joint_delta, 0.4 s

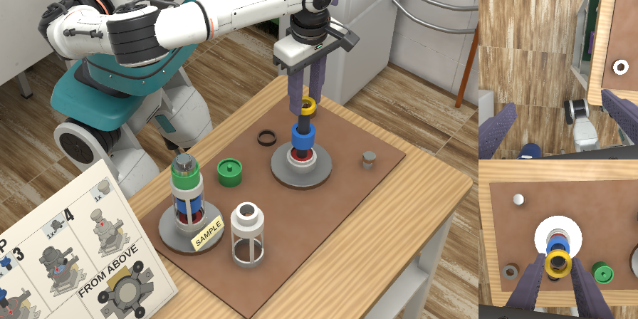R joints 123 24 -111 84 -59 87 -103, 488 -116 199, 0 0 -100, -39 -92 0, 39. L joints 121 46 -95 99 114 -103 55, 430 220 242, 0 0 -100, 0 -100 0, 128. Torso joints 303. Base. Camera 864 -1067 1191, -32 58 -75, 89 46 -2

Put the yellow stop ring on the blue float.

R472507489527475464515461 B500500500
